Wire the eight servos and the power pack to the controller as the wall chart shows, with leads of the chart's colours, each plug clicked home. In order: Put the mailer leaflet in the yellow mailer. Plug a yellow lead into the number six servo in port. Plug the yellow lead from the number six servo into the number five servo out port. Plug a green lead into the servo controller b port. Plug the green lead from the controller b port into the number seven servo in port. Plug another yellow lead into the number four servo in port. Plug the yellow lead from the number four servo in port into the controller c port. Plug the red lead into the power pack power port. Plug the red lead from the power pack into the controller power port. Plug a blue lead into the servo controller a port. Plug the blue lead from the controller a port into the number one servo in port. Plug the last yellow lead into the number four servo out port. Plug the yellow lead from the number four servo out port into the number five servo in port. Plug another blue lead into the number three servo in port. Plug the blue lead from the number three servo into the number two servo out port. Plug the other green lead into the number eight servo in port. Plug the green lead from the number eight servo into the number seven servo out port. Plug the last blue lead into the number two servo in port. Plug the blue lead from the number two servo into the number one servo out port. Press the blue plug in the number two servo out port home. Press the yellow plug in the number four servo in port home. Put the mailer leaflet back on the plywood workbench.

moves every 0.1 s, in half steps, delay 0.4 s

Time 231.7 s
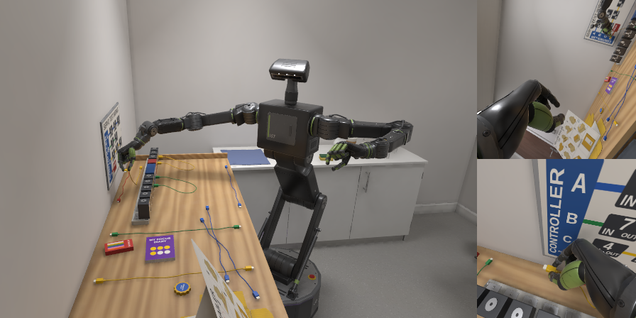C520 R372648622506584445401500489002t516534624i516558625m506545563r490543556l478542551e444615709 L590611545437553444572566481006t515468624i515437625m506457574r490460566l478461559e687598621

R489436586495506504500
R491436586496506506500
R493434585496508506500
R495434584494510507500
R493436585494510507500
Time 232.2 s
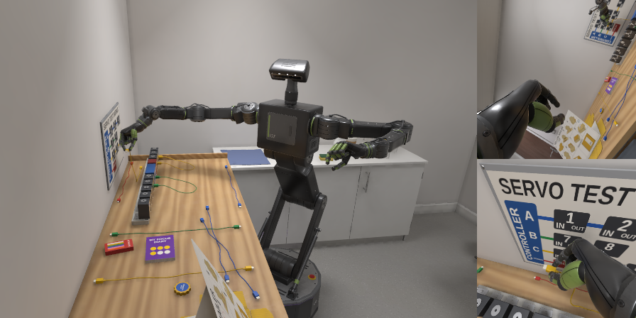C520 R368629647501581441400496493003t516534624i516558625m506545563r490543556l478542551e449605730 L590611545437553444572566481006t515468624i515437625m506457574r490460566l478461559e687598621

R493436585497510508500
R494434582497510508500
R494434582495510509500e528480538
R495436584495510509500e526486532
R496436586495510509500
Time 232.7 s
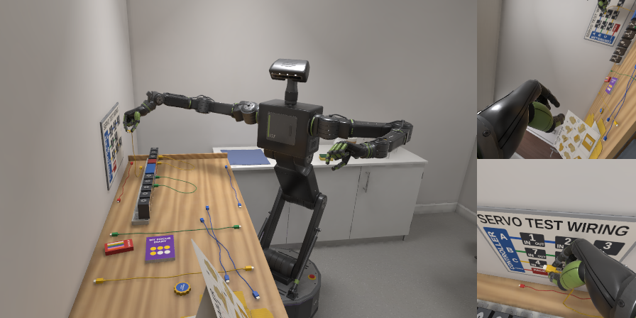C520 R365612671490578438401489502003t516534624i517558625m506545563r490543556l478542551e456596744 L590611545437553444572566481006t515468624i515437625m506457574r490460566l478461559e687598621

R497436583495512509500
R497436583496514511500
R498438582494516511500
R498438582494516511500
R501436574494514511500
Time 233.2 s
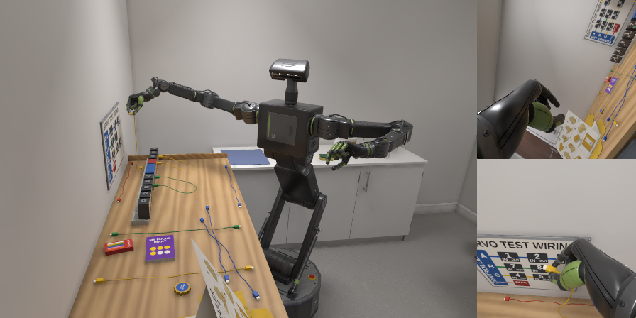C520 R363595694478574437403481512003t516534624i517558625m506545563r490543556l478542551e463592753 L590611545437553444572566481006t515468624i515437625m506457574r490460566l478461559e687598621

R505436568494514511500
R508436556497514512500
R512434545497514512500
R514426531494510511500
R516418521494508511500
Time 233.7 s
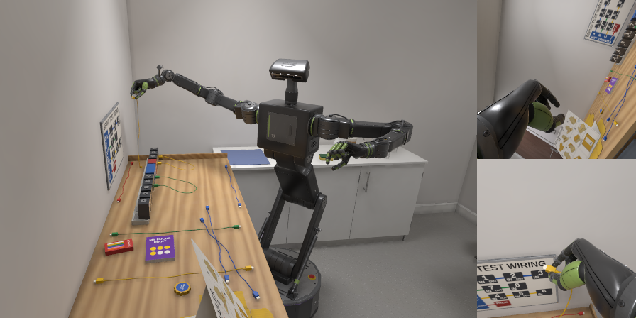C520 R363578716462568437408472527003t516534624i517558625m506545563r490543556l478542551e469589758 L590611545437553444572566481006t515468624i515437625m506457574r490460566l478461559e687598621

R517412508494504511500t502512497i501490497
R519406493492502510500
R525406477488500512500e495474489
R532408463487500515500t502511496i502488496
R540414453487498515500
